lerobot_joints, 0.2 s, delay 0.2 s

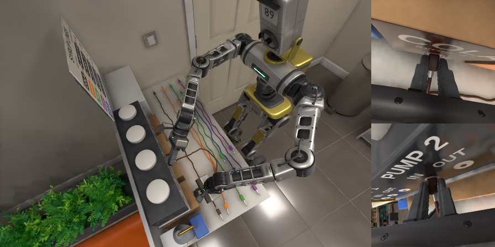R joints 96 -7 -99 45 -100 41 -104, 671 132 1090, 65 42 -63, -2 -82 -57, 15. L joints 91 42 -114 69 93 -37 31, 635 279 912, 50 -16 -85, -2 -98 17, 15. Torso joints 444. Base. Camera 660 432 1821, -16 -50 -85, -88 47 -12
{"right_j1.pos": 96.5, "right_j2.pos": -6.8, "right_j3.pos": -98.8, "right_j4.pos": 45.1, "right_j5.pos": -100.5, "right_j6.pos": 40.6, "right_j7.pos": -104.0, "right_grip.pos": 13, "left_j1.pos": 90.6, "left_j2.pos": 42.2, "left_j3.pos": -113.9, "left_j4.pos": 69.3, "left_j5.pos": 92.8, "left_j6.pos": -37.5, "left_j7.pos": 30.8, "left_grip.pos": 14, "t1.pos": 444.1, "forward.pos": 0.0, "left.pos": 0.0, "turn_left.pos": 0.0}

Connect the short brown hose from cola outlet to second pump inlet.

{"right_j1.pos": 97.0, "right_j2.pos": -6.1, "right_j3.pos": -99.6, "right_j4.pos": 47.0, "right_j5.pos": -102.3, "right_j6.pos": 39.8, "right_j7.pos": -101.6, "right_grip.pos": 24, "left_j1.pos": 92.0, "left_j2.pos": 42.8, "left_j3.pos": -116.2, "left_j4.pos": 70.9, "left_j5.pos": 93.0, "left_j6.pos": -34.7, "left_j7.pos": 31.4, "left_grip.pos": 24, "t1.pos": 444.1, "forward.pos": 0.2, "left.pos": 0.0, "turn_left.pos": 0.0}
